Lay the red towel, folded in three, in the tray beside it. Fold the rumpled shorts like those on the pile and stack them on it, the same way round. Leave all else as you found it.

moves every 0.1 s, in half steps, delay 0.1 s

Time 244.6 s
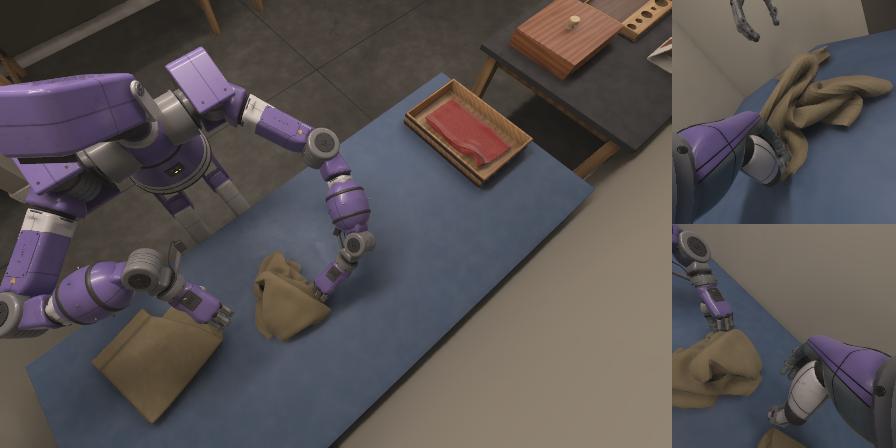C568 R417717281500600500581500442049t515515624i521579625m504580625r487580622e325679272 L481763303486598486570520569000t515450618i521443624m504444623r487442622e481699388

L500502500494498506500t500509505i500499501m500497502r500502500
L500502500494500506500t501499500i500504498m500501500r500503500
L500502500496500505500t502482492i499511495m500505498r500504500
L498502499497500503500t502482492i499511496
L500500500497500501500
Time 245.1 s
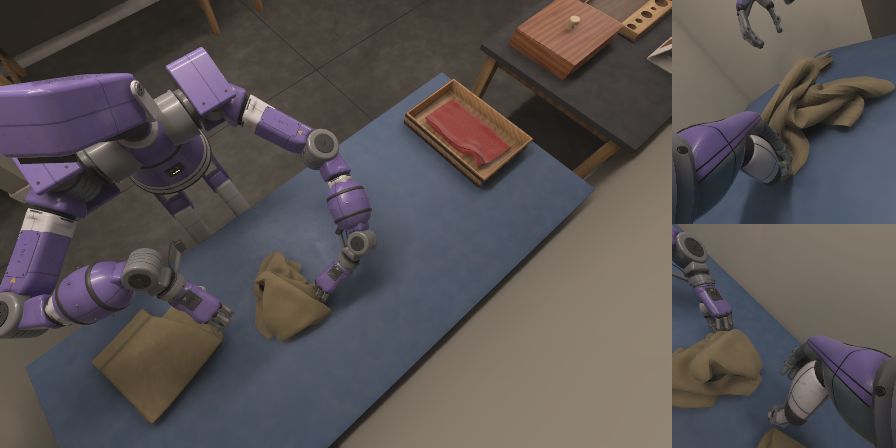C568 R417717281500600500581500442049t515515624i521579625m504580625r487580622e325679272 L481763303481597482569526568000t515453621i521445624m504445624r487445622e481701389

Lt503488495i500510496
Lt503491496i500509496r500501500
L500502500t503488495i499511496m501503499
Lt505477487i498517492m501507497
L498500499t505475485i498518491
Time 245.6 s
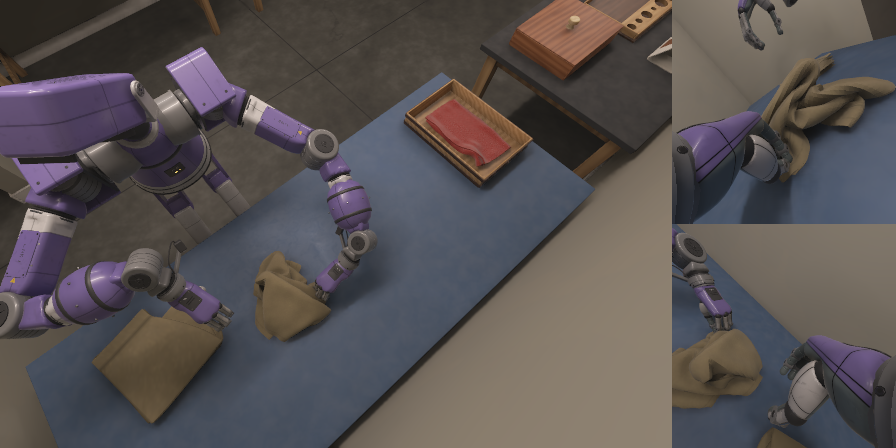C568 R417717281500600500581500442049t515515624i521579625m504580625r487580622e325679272 L481763303481596481569527567000t514450620i520444625m504446624r488447622e480701389

Li500520491m500508496r500501500
hold
Li496516492
Lt501511506i500498502m500499502r500502500
Lt502508506i500501502m501502502r500505500
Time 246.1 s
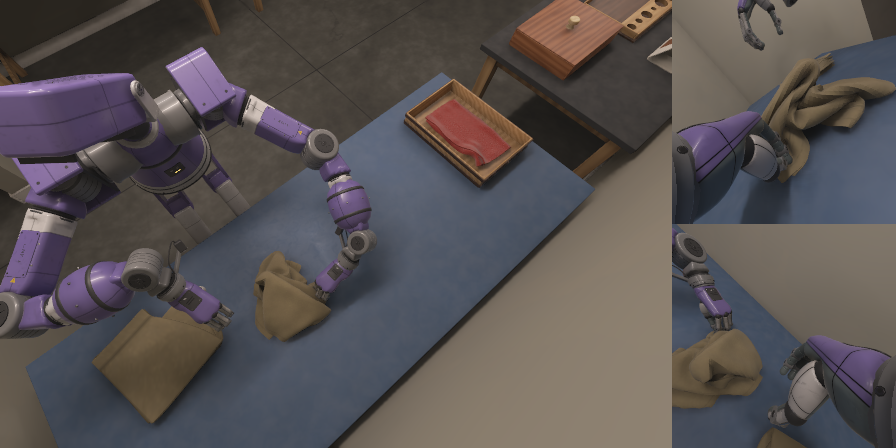C568 R417717281500600500581500442049t515515624i521579625m504580625r487580622e325679272 L480763303481596481569527567000t513448620i521445625m503446624r488449622e480701389

Li500503501m501503502
Lt502502502i500508499m500505500
Li500509497m500506499
Lt503490496i499513495m501506497
Lt505475487i497520491m501509494
Lt506466479i496525487m501512492
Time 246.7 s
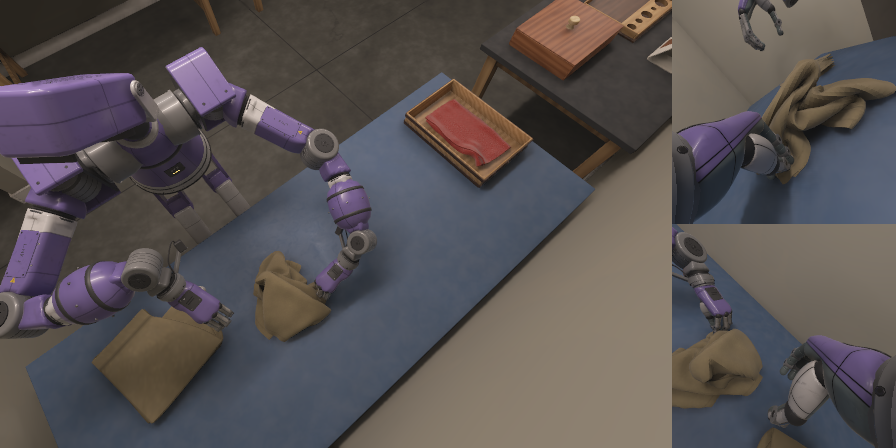C568 R416717281500600500581500442049t515515624i521579625m504580625r487580622e325679272 L480763303481596480569528567000t514449623i523447626m504449626r488453622e481701389

Lt506468481
Li496523488
hold
Lm501513493
hold
L500500500
hold
Lt506471482
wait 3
L501502498503498497500
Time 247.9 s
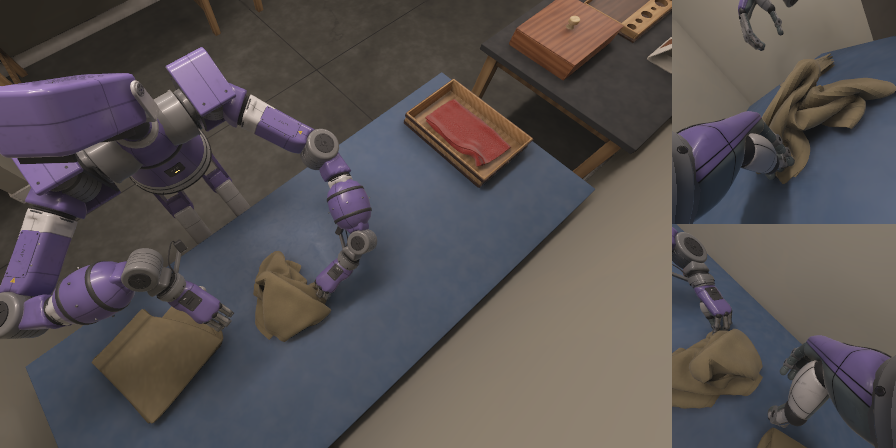C568 R417717281500600500581500442049t515515624i521579625m504580625r487580622e325679272 L481763303481596481569527567000t514447622i522450625m503448626r488453622e481701389

L499504497509498492500
L499504497511498491500
L501506498509498490500
L504506501506498494500
L506506506
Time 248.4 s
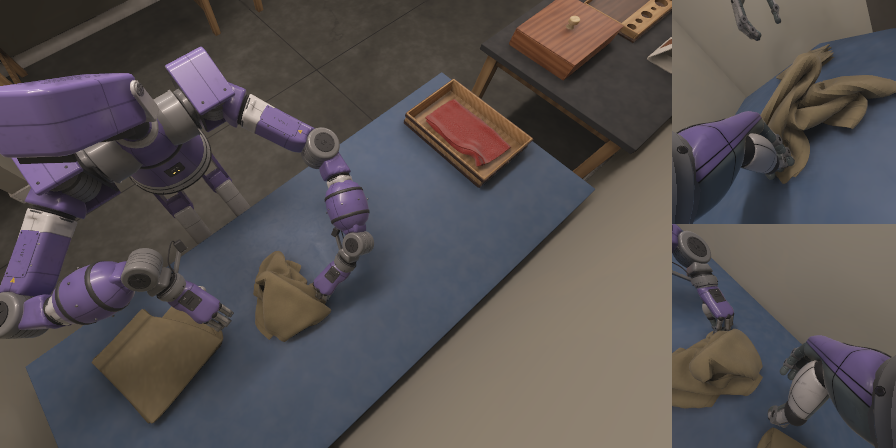C568 R416717281500600500581500442049t515515624i521579625m504580625r487580622e325679272 L480763302488598487569518570000t514447622i522450625m504449625r488453622e481699389

L512506510
L517506514502498501500
L522506517
L526506523503498499500
L530506526
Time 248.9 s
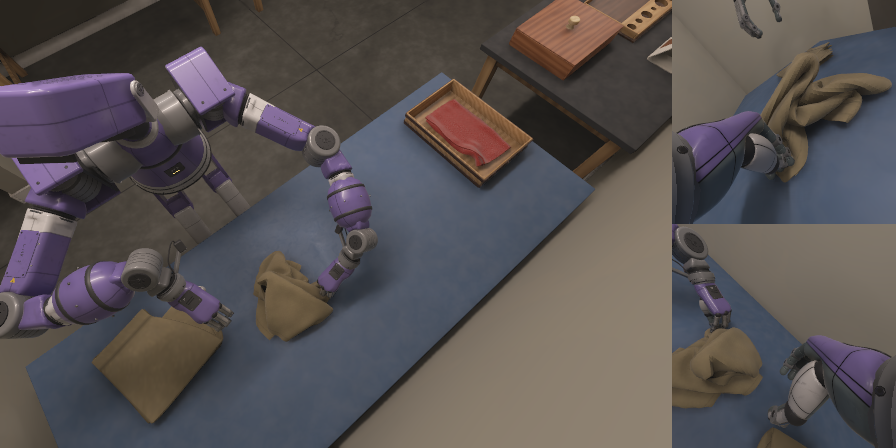C568 R416717281500600500581500442049t515515624i521579625m504580625r487580622e325679272 L484763305488599488568517571000t514447622i522449625m504448625r488453622e482698390

L533506527
L535506530503498499500
L537506530
L538506533
L538506533500498500500e505494510
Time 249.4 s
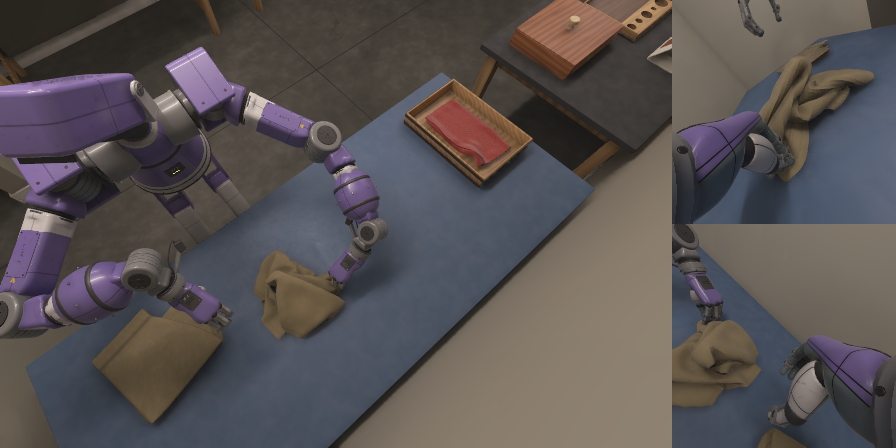C568 R416717281500600500581500442049t515515624i521579625m504580625r487580622e325679272 L494763313489599488567516572000t514447622i522449625m504448625r488453622e483698393

L538506533
L538506533503498499500
L535506530503498499500
L535506530503498499500
L532506527
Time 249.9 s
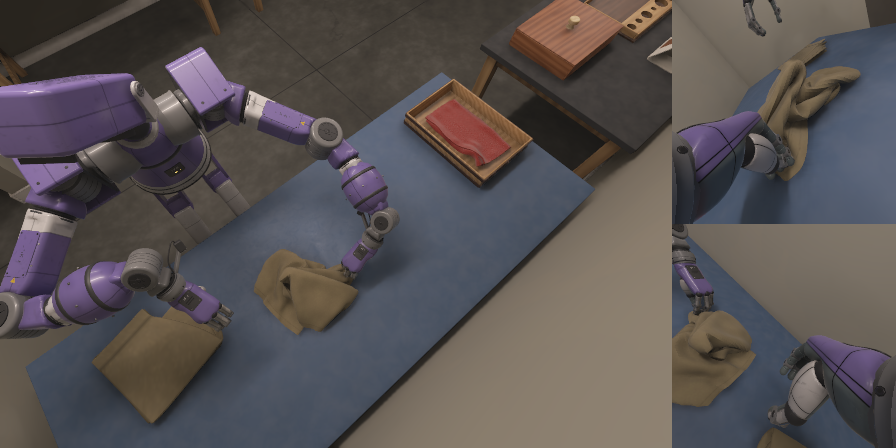C568 R416717281500600500581500442049t515515624i521579625m504580625r487580622e325679272 L503763321490599489566515574000t514447622i522449625m504448625r488453622e484697395

L528506523501498498500
L525506520
L521506519503498499500
L515506513
L510506509503498499500
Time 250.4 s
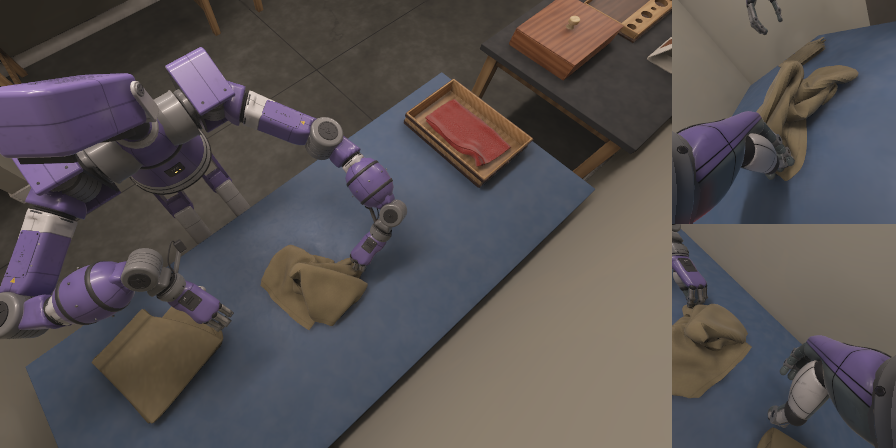C568 R416717281500600500581500442049t515515624i521579625m504580625r487580622e325679272 L509763325491599489565514575000t514447622i522449625m504449625r488453622e484696395

hold
L503506503
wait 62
L501500503500504500500
L501494503503506499500
L500490500503508499500
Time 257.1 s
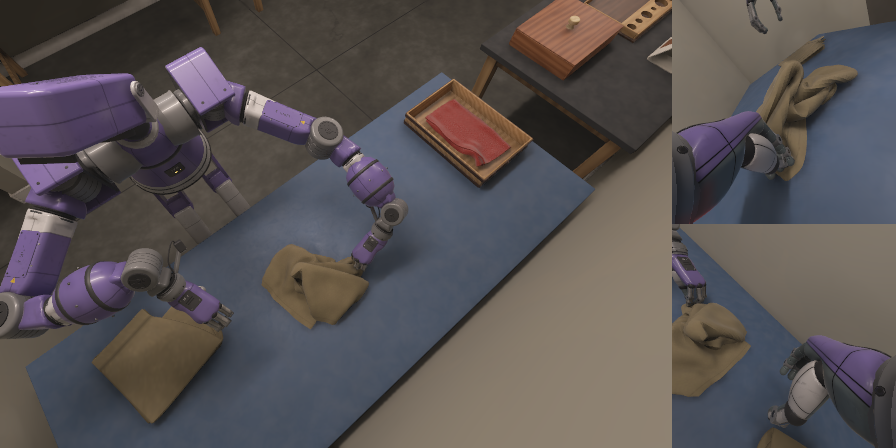C568 R416717281500600500581500442049t515515624i521579625m504580625r487580622e325679272 L510763326491599490566514574000t514447622i522450625m503448625r488453622e484696395

L498486499501510498500t506472482
L498490499501510498500t505481489i497516492m501508495r500497500
L498494499501510496500t503498498i498507497m501503498r500495500
L496498499499510496500t502516502i500494500m500494500r500489500
L496498499499512496500t502512503i500498500m500499500r500495500
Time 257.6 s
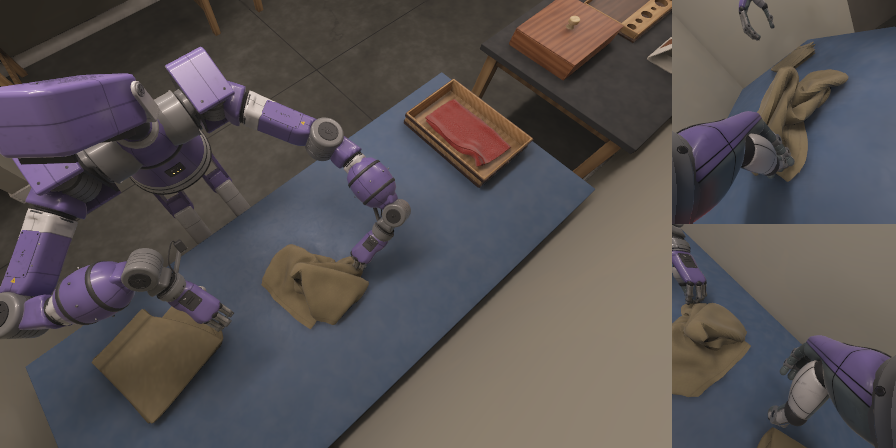C568 R417717281500600500581500442049t515515624i521579625m504580625r487580622e325679272 L509760326492599492572511569000t513448622i522449625m503448625r488451621e484694393

L498498499499512496500t502516503i499494500m500493500r500493500
L498498499499510496500t501509502i499497500m500497500r500498500
L498500499499510496500t500509500i499492500m501493500r500493500
L498500499499510496500t500502500i500498500m500498500r500498500
L496500499499510497500t500507500i500494500m500494500r500494500
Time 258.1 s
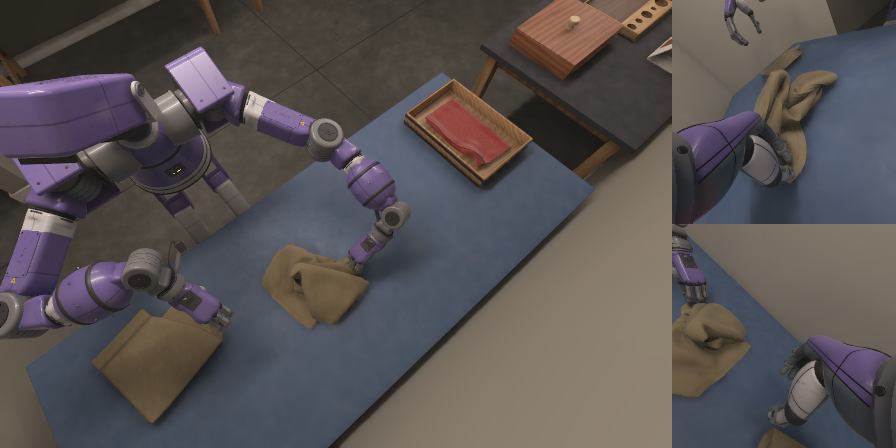C568 R417717281500600500581500442049t515515624i521579625m504580625r487580622e325679272 L509760326496600491579509561008t515464624i521442625m504441625r488441621e484694392

L496498499499512497500t500503500i500498500m500498500r500498500
L496498499499510496500t500508500i500492500m500493500r500493500
L496500499499510496500t500502500i500498500m500498500r500498500
L496500501499510496500t500506500i500493500m500493500r500493500
L496500499497512495500t500502500i500498500m500498500r500498500
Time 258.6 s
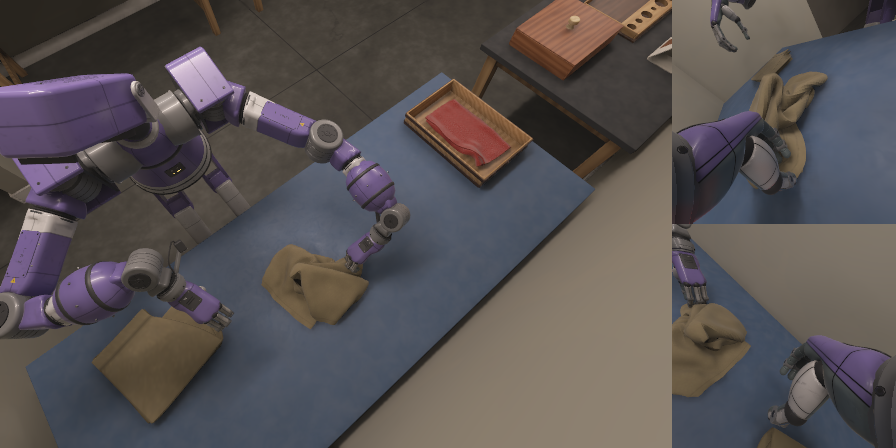C568 R417717281500600500581500442049t515515624i521579625m504580625r487580622e325679272 L508760325499600490585506552023t515472624i521434625m504435625r488434621e484693390

L496500499497512495500t500507500i500493500m500493500r500493500e501492496
L494500498499510496500t500507500i500493500m500493500r500493500
L492500498
L490502497
L490504497
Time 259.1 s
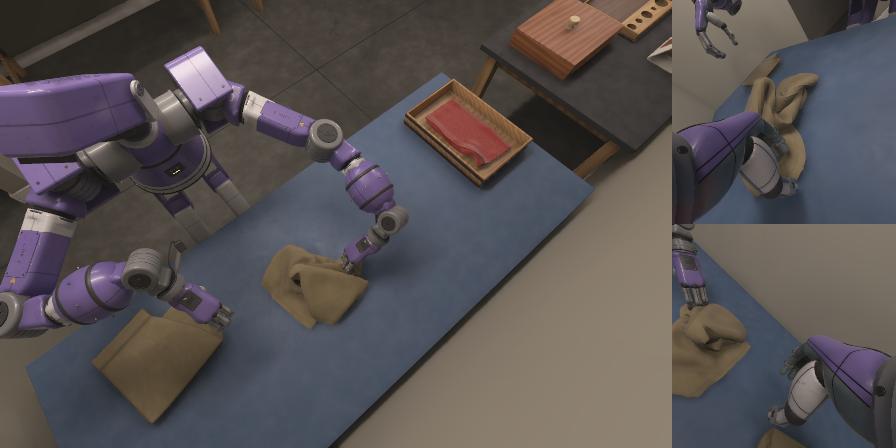C568 R417717281500600500581500442049t515515624i521579625m504580625r487580622e325679272 L507760325501599489589504545040t515480624i521425625m504426625r488425622e484692390

L492506498m500499500
L496508499
L498510499m501498501
L501512498
L501512498
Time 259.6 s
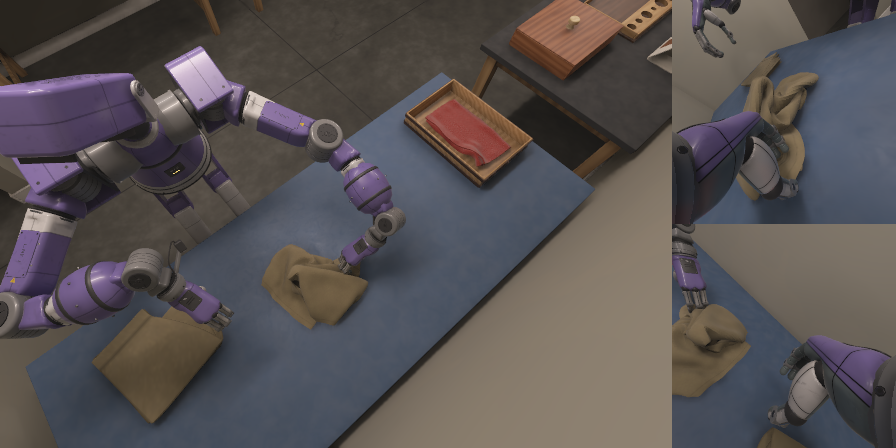C568 R417717281500600500581500442049t515515624i521579625m504580625r487580622e325679272 L505761324501599489589504545042t515481624i521424625m504425625r488424621e484693391

L498510499m500499500
L500508500
L500508500
hold
hold
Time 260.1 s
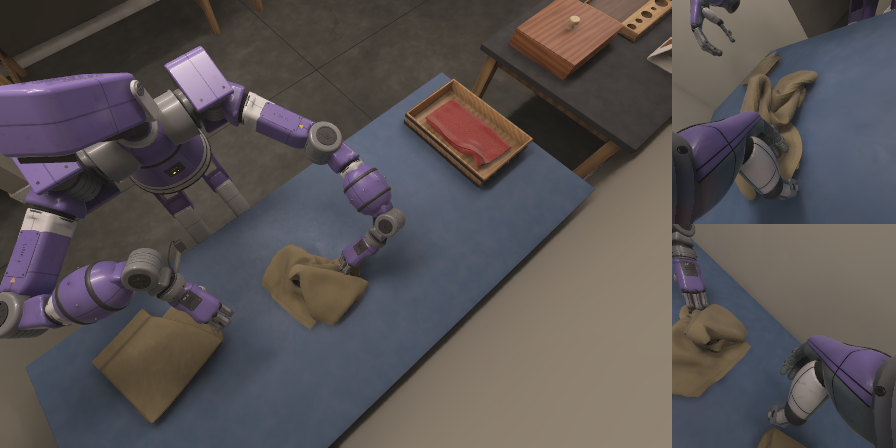C568 R416717281500600500581500442049t515515624i521579625m504580625r487580622e325679272 L505763324501599489589504545042t515481624i521425625m504425625r488425621e483694389

Lt500499500i500502500m499501500r500501500
Lt501493499i500504500r500505500
L500508500t501485498i500508499m500504500
Lt502481496i500511498m500505499r500504500
Lt501489497i500509498r500504500
Lt500497499i500506499m500503499r500504500
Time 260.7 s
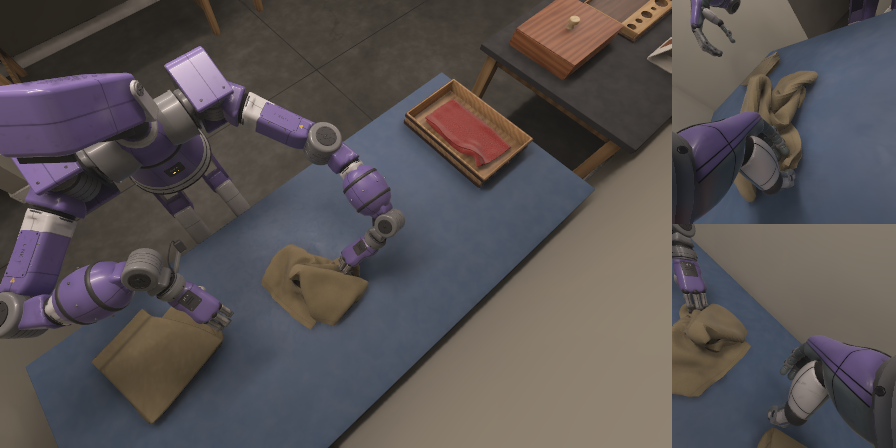C568 R416717281500600500581500442049t515515624i521579625m504580625r487580622e325679272 L505763324501599488589505545020t516466622i521431624m504430624r488430621e483694389

Lt499504501i500501500m500501500r500501500
Lt499512503i500497501m500499501r500497500
Lt499513504i500496502m500498502
Lt499507502i500499501m500500501r500499501
Lt500496500m500500501r500504501
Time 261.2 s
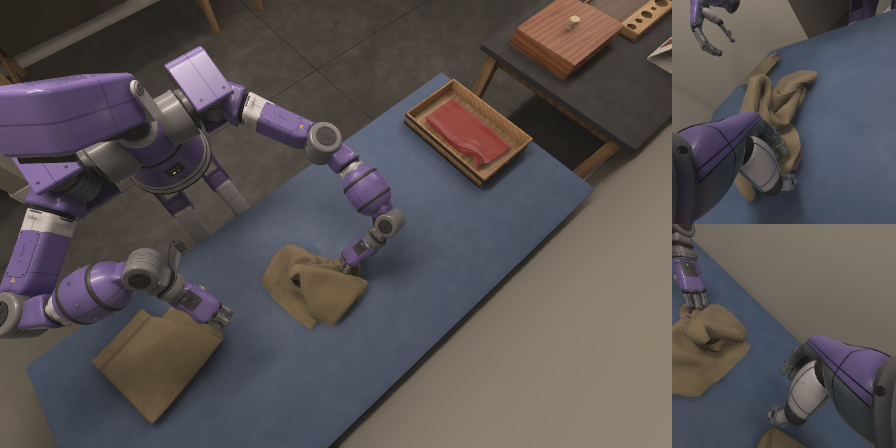C568 R416717281500600500581500442049t515515624i521579625m504580625r487580622e325679272 L505763324501599489589504545031t515477625i521432625m504430625r488430621e483694389

Lt501485497i500505499m500503499r500505500
Lt501483496i500507499m500504499
Lt501486496i500507498m500504499r500502500
Li500507499m500503500r500502500
Lt501493498i500507499m500504500r500502500
